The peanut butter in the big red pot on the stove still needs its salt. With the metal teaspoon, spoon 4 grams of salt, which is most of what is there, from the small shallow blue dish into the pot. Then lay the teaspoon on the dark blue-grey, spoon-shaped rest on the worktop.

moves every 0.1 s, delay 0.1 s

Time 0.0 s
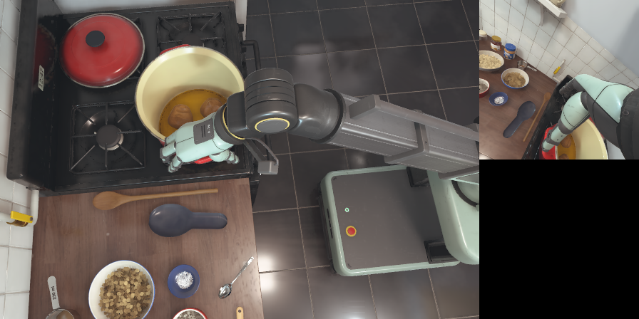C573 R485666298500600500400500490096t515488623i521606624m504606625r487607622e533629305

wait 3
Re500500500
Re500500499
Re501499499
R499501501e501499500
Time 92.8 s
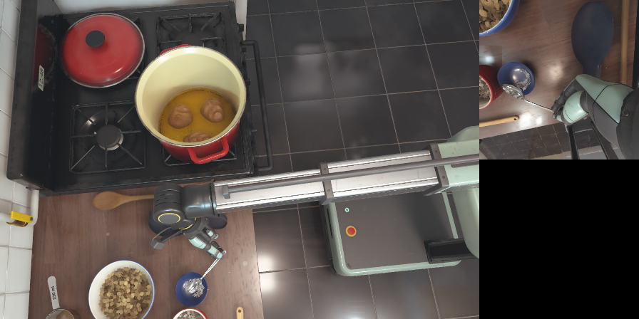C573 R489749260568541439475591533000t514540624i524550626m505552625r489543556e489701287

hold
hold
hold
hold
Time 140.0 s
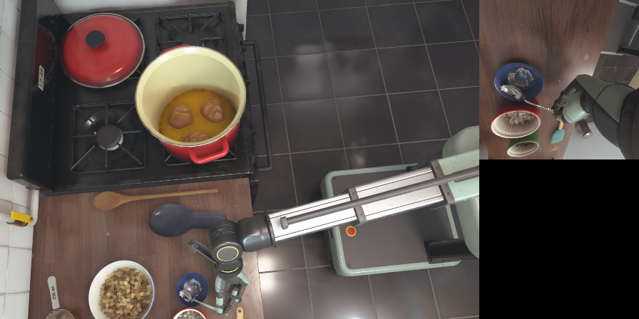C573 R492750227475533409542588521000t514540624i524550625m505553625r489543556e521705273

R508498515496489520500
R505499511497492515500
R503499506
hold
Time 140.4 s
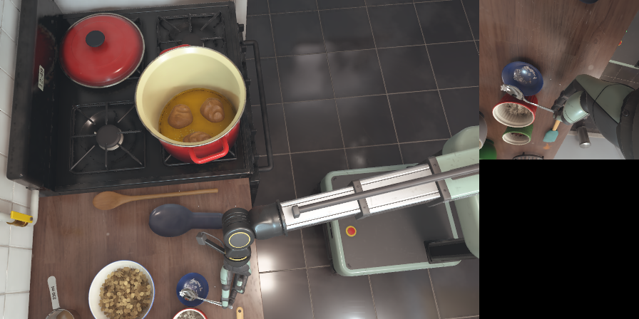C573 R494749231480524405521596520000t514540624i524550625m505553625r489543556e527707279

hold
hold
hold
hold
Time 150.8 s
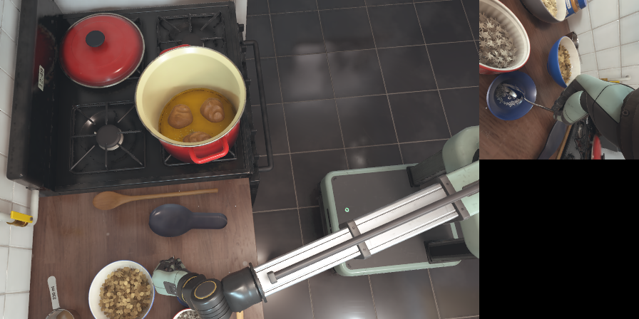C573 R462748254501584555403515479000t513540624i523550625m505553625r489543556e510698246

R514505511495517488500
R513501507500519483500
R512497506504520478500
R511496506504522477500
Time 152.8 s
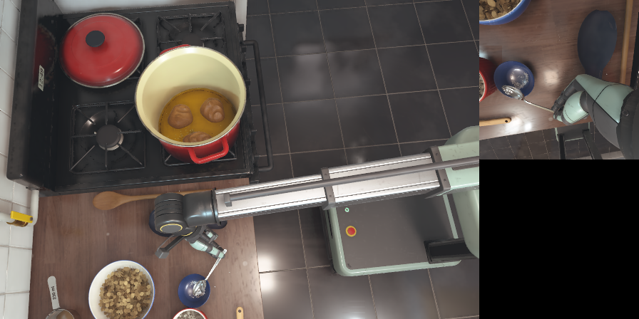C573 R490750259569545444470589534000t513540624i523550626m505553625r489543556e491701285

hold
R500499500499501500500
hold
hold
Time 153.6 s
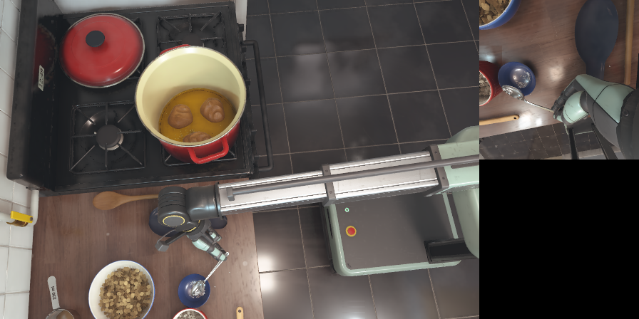C573 R490750258568542440473591532000t513540624i523550626m505553625r489543556e491702286

hold
hold
hold
hold
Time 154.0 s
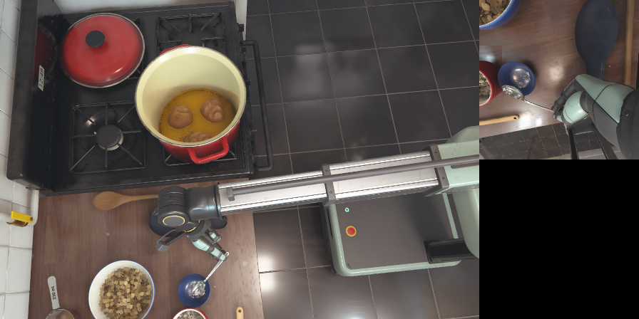C573 R490750258568542440473591532000t513540624i523550626m505553625r489543556e491702286

hold
hold
hold
R508491495495512497500
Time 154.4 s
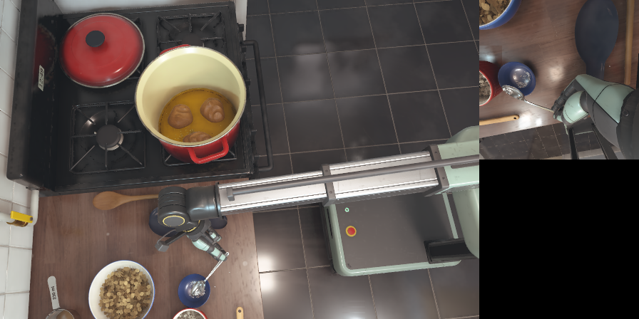C573 R490750258568542440473591532000t513540624i523550626m505553625r489543556e491702286

R516482490490525494500
R523476483485537492500
R524475477483543493500
R519478470480548496500
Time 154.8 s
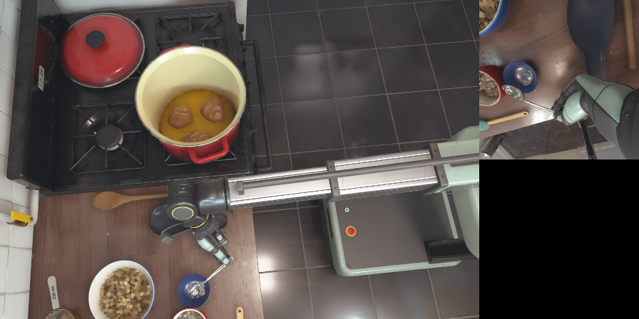C573 R495744254551531420486595528000t514540624i523550626m505553625r489543556e503701292

R514480464478551499500
R507480463480550503500
R502476467484547505500
R499465480490540505500
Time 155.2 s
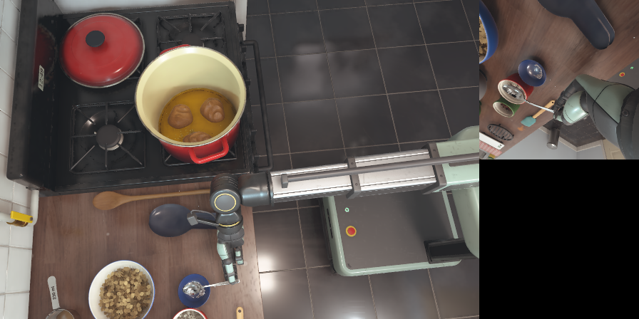C573 R497737242502511401498599511000t514540624i523550626m505553625r489543556e528702292

R498454494495532505500
R498441513498526504500
R498433528500521503500
R497433540500518502500
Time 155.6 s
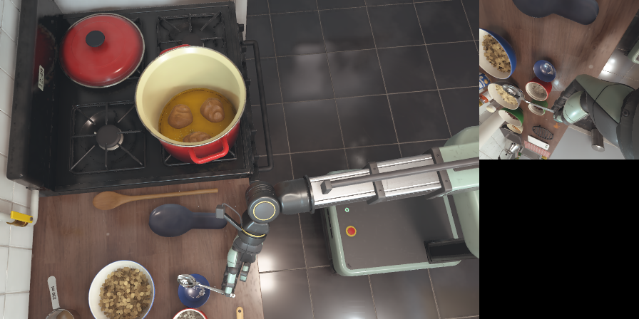C573 R495722241466504406496600506000t513540624i523550626m505553625r489543556e543690290

R497438549500516502500
R496449557499515501500
R496458564499515500500
R496465574499514499500
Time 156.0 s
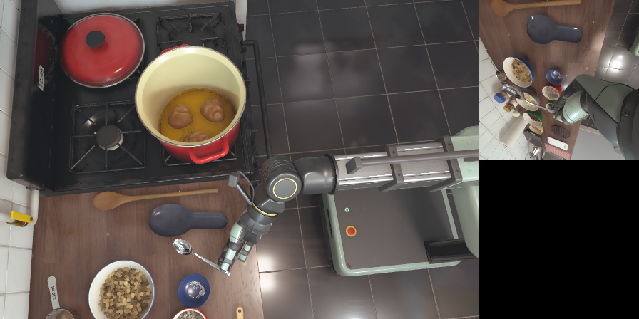C573 R493703257450504414496600507000t513540624i523550626m505553625r489543556e548675301

R496470581498513498500
R497475585498511498500
R497481585497510496500
R497484582496508493500
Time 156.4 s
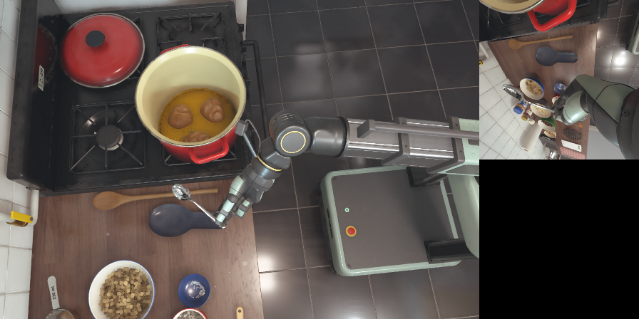C573 R491694283438504422499600505000t513540624i523550626m505553625r489543556e550668320

R497486579494507489500
R497484572491505484500
R497482564487504480500
R494481554479503476500
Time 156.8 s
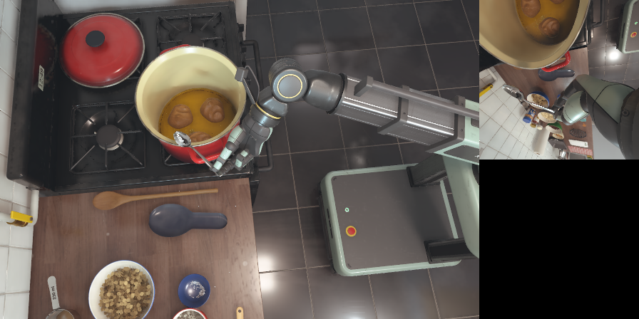C573 R490689308433507426512599498000t513540624i523550626m505553625r489543556e546662340

R492483544470504473500
R488486537462505471500
R485490532458506471500
R483492529458507472500
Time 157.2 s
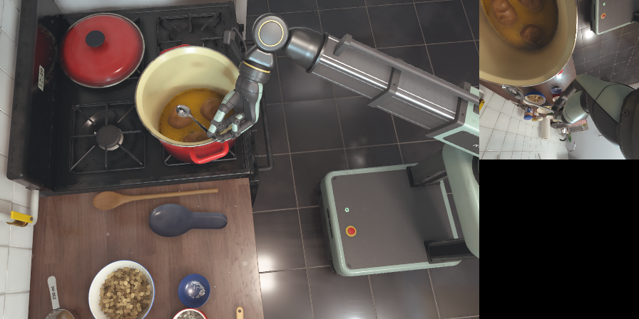C573 R487683322431504428540585466000t513540624i523550626m505553625r489543556e535662359

R483493525461507474500
R483495522466507477500
R485496519470507480500
R488498513480506486500
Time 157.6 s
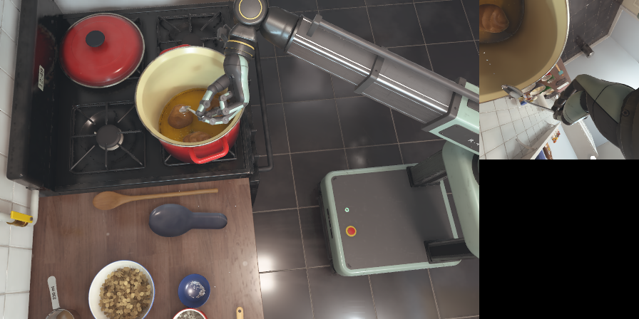C573 R481681330425496434556549433000t513540624i523550626m505553625r489543556e528670372

hold
hold
hold
R500499500499500500500
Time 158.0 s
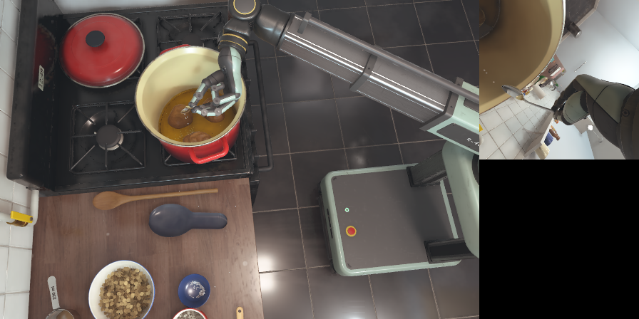C573 R479681333422495438557534425000t513540624i523550626m505553625r489543556e526673374

hold
hold
hold
hold
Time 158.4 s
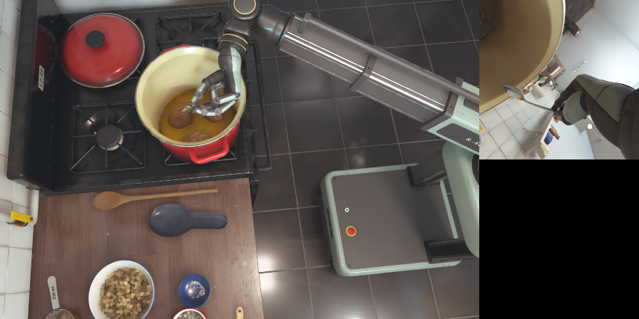C573 R479681333422495438557534425000t513540624i523550626m505553625r489543556e527673374

hold
hold
R503492488506495504500
R507486475513490508500
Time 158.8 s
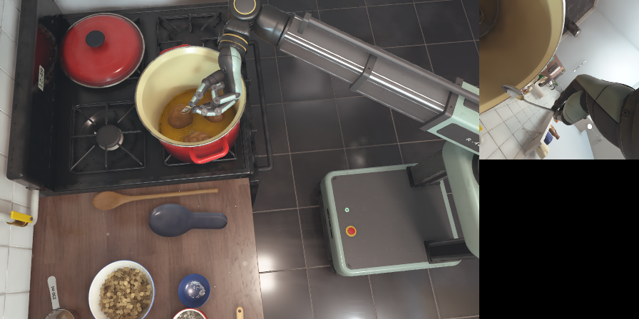C573 R479681333422495438557534425000t513540624i523550626m505553625r489543556e526673373

R512486461521483512500
R515493453526479515500
R517502445530474517500
R518510438533471519500
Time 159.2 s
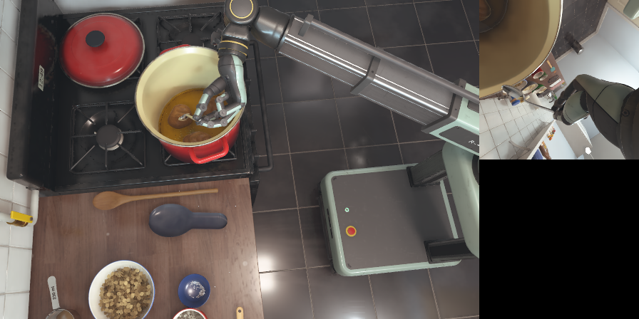C573 R484678320434500424562557446000t513540624i523550626m505553625r489543556e524662361

R518516433536468520500
R517520432538465521500
R516525437539463520500
R513530444540462519500
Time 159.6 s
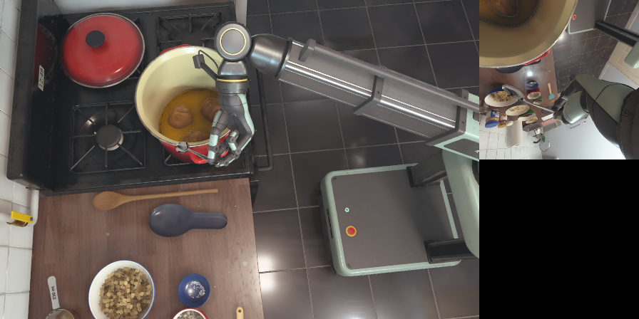C573 R491684299462521410556583496000t513540624i523550626m505553625r489543556e521653335

R510535452540460516500
R506539459540459514500
R502538466540457510500
R498536472540457507500
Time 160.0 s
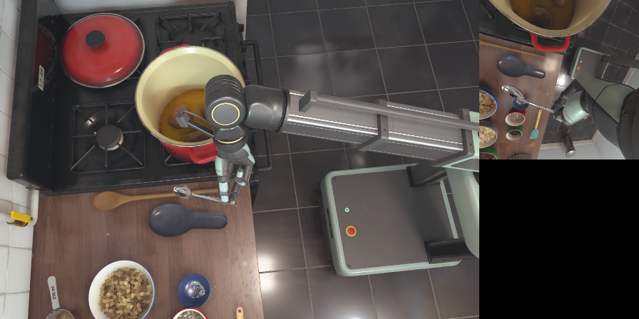C573 R496697284495556417528580553000t513540624i523550626m505553625r489543556e518652307

R493531476541456503500
R489528478541456501500
R485523478541457498500
R482520478541457496500
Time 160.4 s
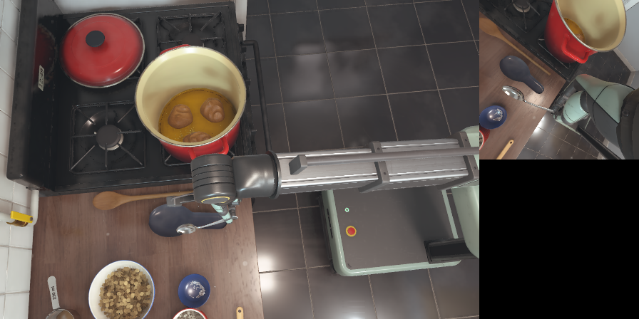C573 R495708277524586455488549587000t513540624i523550626m505553625r489543556e513657278

R479515476542457495500
R477512474542457494500
R476509470542458493500
R475508467542458493500
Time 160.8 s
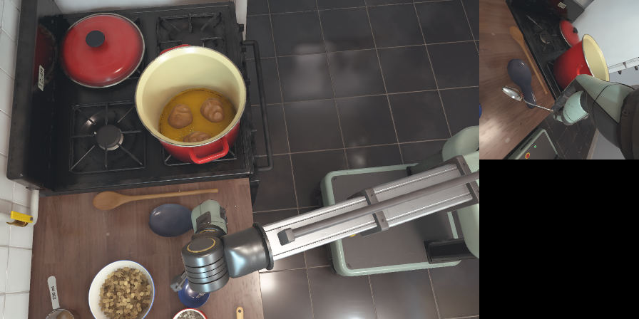C573 R489714271537592513447509584000t513540624i523550626m505553625r489543556e512668249

R475506464542458492500
R475507461542458492500
R472509457542459492500
R469512453542459492500
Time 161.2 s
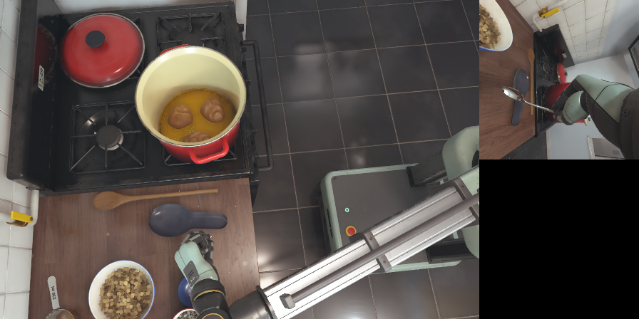C573 R481715261524570567414483549000t513540624i523550626m505553625r489543556e517685226

R469515452542460492500
R471519453540461492500
R479522459538463492500
R487525464535466492500
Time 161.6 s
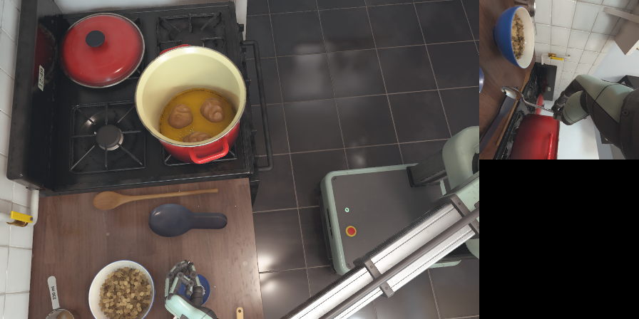C573 R471718247492531595402480498000t513540624i523550626m505553625r489543556e524705214

R494528472530470493500
R497529478524475495500
R499529487515484496500t504515494
R499527495508491498500
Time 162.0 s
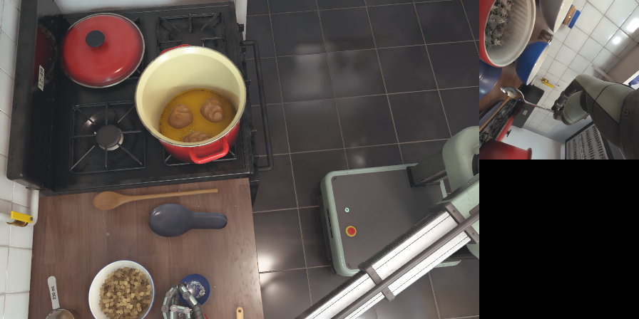C573 R467725237463500593408493463000t513540624i523550626m505553625r489543556e533720215

R499522500
R499517502500499500500
R499511504498503500500
R500508505497508500500
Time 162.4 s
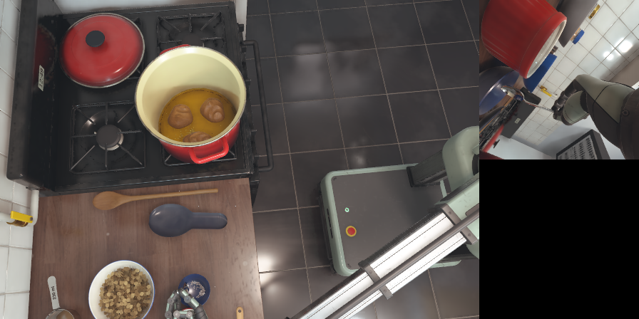C573 R467732236458496591409496458000t514540624i523550626m505553625r489543556e533726215

R501507509494518499500
R502506513491527499500
R502504516488532498500
R503501519485533498500
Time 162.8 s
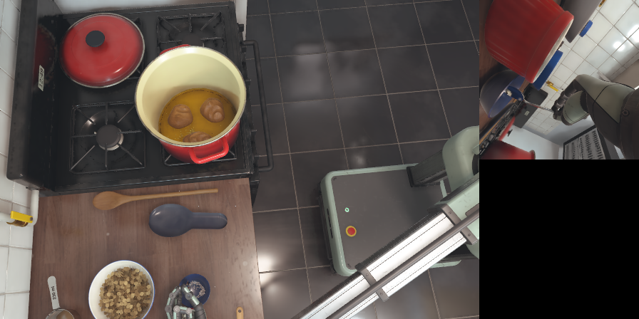C573 R468734239477503597403494477000t514540624i523550626m505553625r489543556e525725210

R504500521483530497500
R505501522481526497500
R505502523477522496500
R504504524474519496500
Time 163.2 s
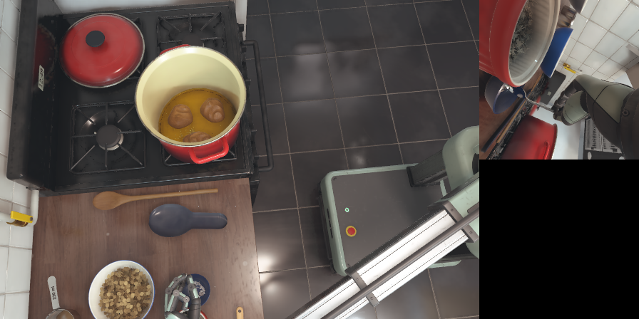C573 R471735246509521597401496510000t513540624i523550626m505552625r489543556e513717209

R503507526470516495500
R502510526468514494500
R502512525468511494500
R503514521469507495500
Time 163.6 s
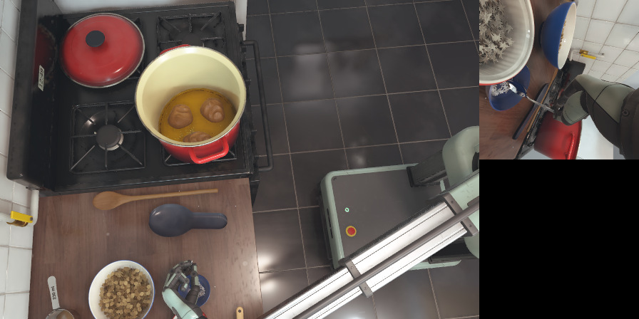C573 R472739253527549583404508527000t514539624i523550625m505552625r489543556e506705220

R504514517471503499500
R506514513474501504500
R509512509478500509500
R510510506482500510500
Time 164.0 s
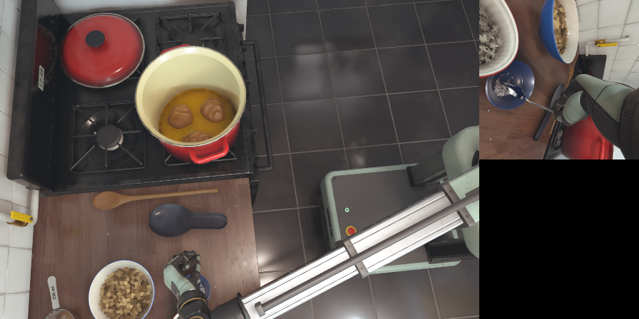C573 R474745257531572562405518526000t514539624i523550625m505552625r489543556e508699234

R506508504485501504500
R501508504487503495500
R495508504488505484500
R492508505489507476500
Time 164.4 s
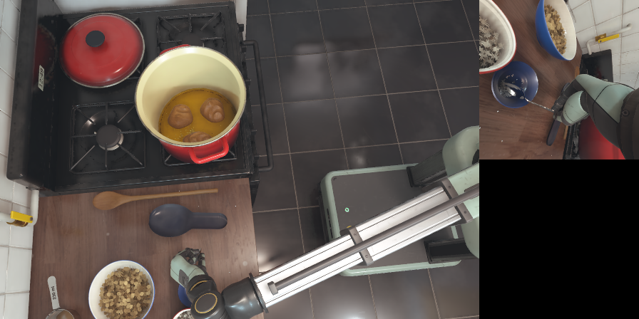C573 R476748258530582549405520525000t514539624i523550625m505552625r489543556e508698241

R493507505489507474500
R495506505489508475500
R500504505488508480500
R504503506488509485500
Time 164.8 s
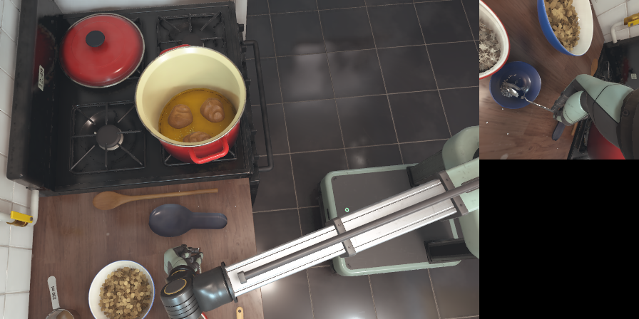C573 R475751259556575536417548528000t514539624i523550625m505552625r489543556e491696246

R507502506489510489500
R510502507490513491500
R512501507491517491500
R515500507492521491500
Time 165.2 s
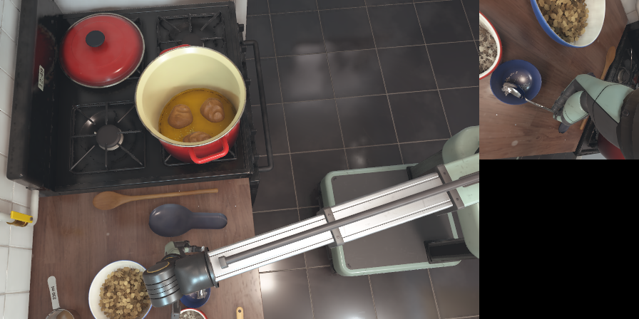C573 R477751260569570520428562531000t514539624i523550625m505552625r489543556e486697254

R518498507492526490500
R520497506491529490500
R521496504487532489500
R520495501482534488500
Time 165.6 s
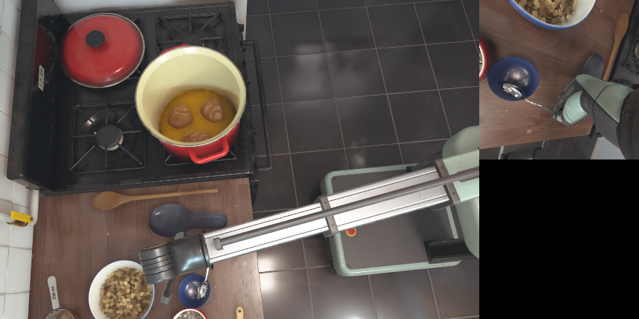C573 R484751261577563492446572543000t514539624i523550625m505552625r489543556e485697265

R519496497478533489500
R516496495478530491500
R511497496484521495500
hold
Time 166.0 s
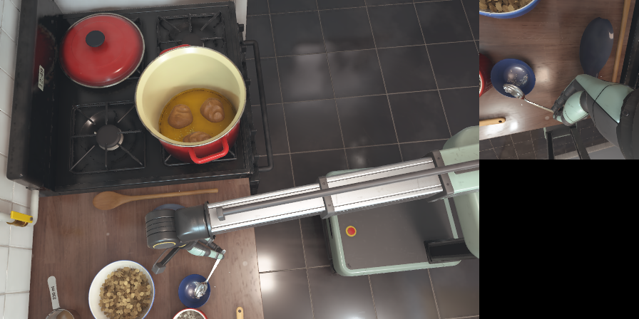C573 R490749258574547453470587540000t514539624i523550625m505552625r489543556e488700280

R502498499496505499500
hold
hold
hold
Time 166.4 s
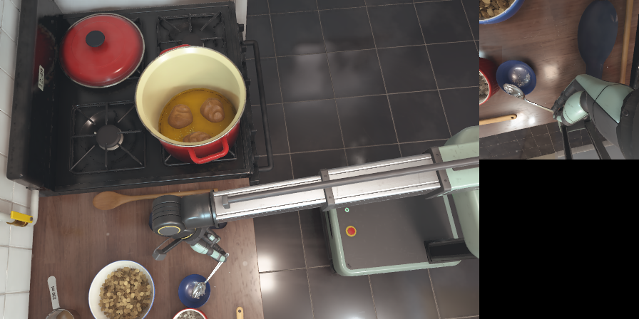C573 R490749258571544445474589537000t514539624i523550625m505552625r489543556e488700282

hold
hold
hold
hold
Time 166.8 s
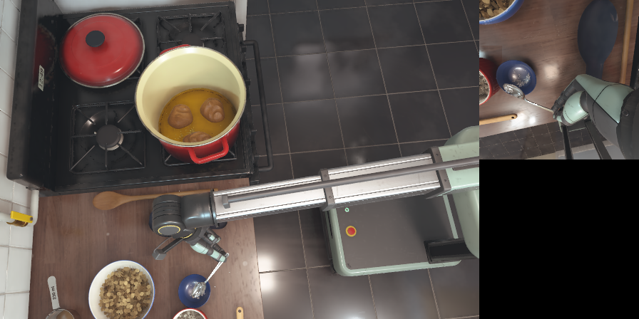C573 R490749258571543445474589537000t514539624i523550625m505552625r489543556e488700282

hold
Rt502516494m500494497
hold
hold
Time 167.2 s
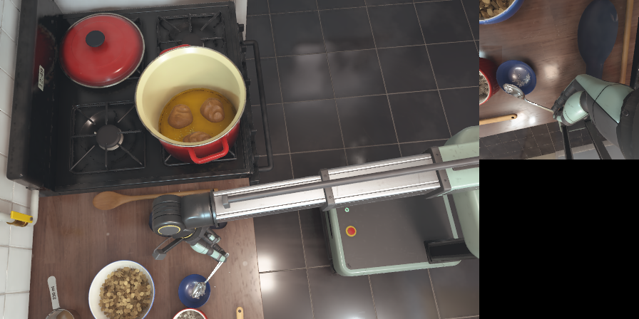C573 R490749258571543445474589537000t513539624i523550625m506552625r489543556e488700282

hold
hold
R509493496493513499500
R518486490486527497500
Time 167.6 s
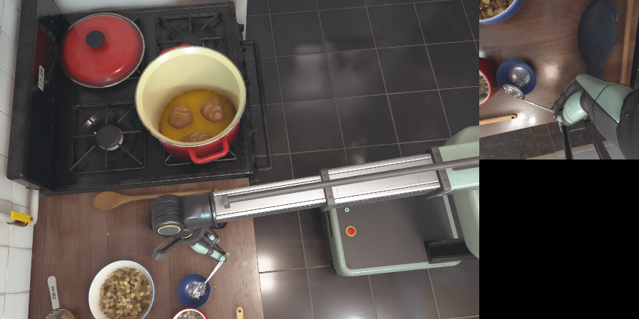C573 R490749258571543445474589537000t513539624i523550625m506552625r489543556e489700283

R525481483481539496500
R526479478478545497500
R521480470477550499500
R516481464476554501500
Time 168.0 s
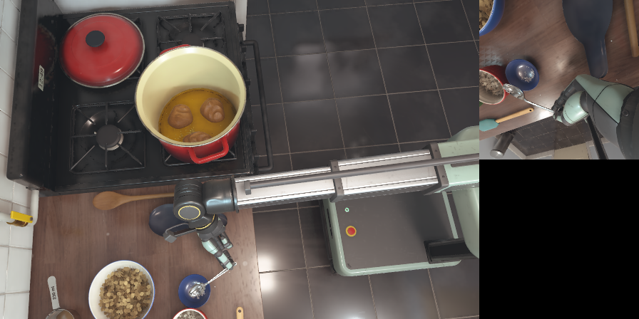C573 R497743251543527414490596526000t513539624i523550625m506552625r489543556e509701292

R509479463479553502500
R504474467483549504500
R500463480489540504500
R499452495494533504500
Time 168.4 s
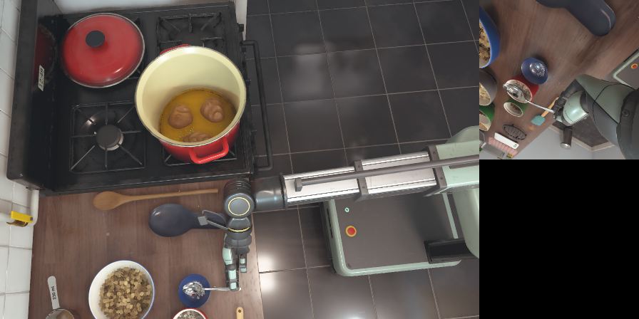C573 R498736239490507401497600508000t513539624i523550625m506552625r489543556e534701289

R497440513498526503500
R497433528500522503500
R497433540500518502500
R496439549500516502500
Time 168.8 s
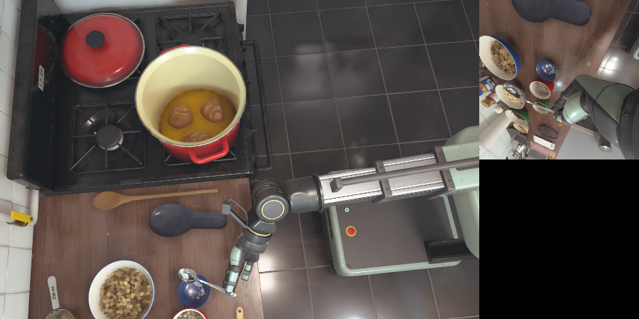C573 R496717243461504408496600506000t513539624i523550625m506552625r489543556e546685291

R496449557500515501500
R495458565499515500500
R495465575499514499500
R496470583498513498500
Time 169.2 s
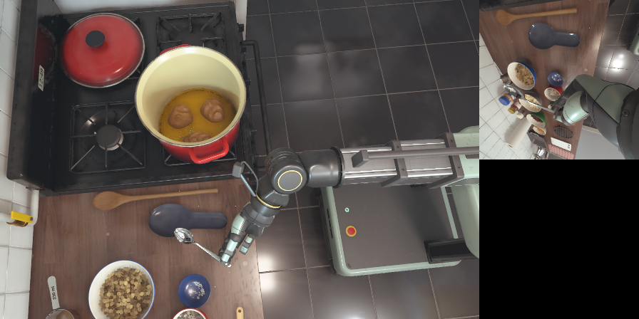C573 R494700262446504416496600507000t513539624i523550625m506552625r489543556e550673304

R496476587498511498500
R496481587497510497500
R496484583496508493500
R496485579494507489500
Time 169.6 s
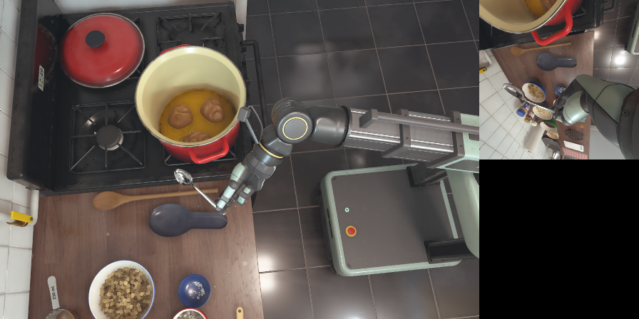C573 R491692289436504423500600505000t513539624i523550625m506552625r489543556e551667325

R496484572491505484500
R496482564487504480500
R494482554478503476500
R492483544470504473500
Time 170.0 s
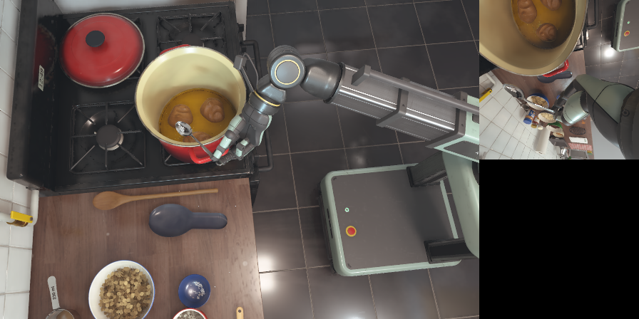C573 R490687312433508427518598494000t513539624i523550625m506552625r489543556e544661345

R488486537462505471500
R485489532458506470500
R483492529458507472500
R483493525461507474500
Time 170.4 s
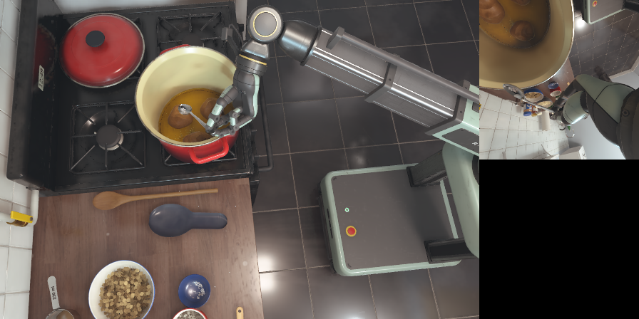C573 R486683324429501429546577455000t513539624i523550625m506552625r489543556e533664364

R483495522466507477500t504516495m500493497
R484496519470507480500
R488498513480506486500
Rt503516494m499492496
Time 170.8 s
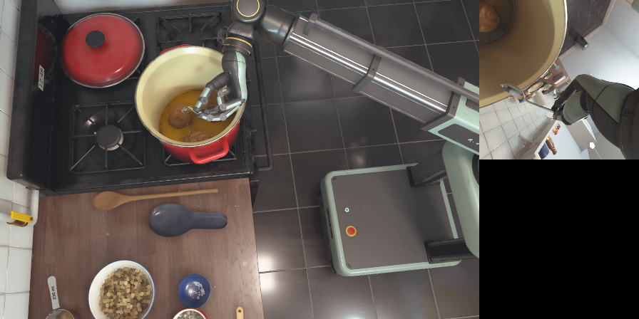C573 R480681332423496436557541429000t514539624i523550625m507552625r489543556e527672373

hold
hold
hold
hold
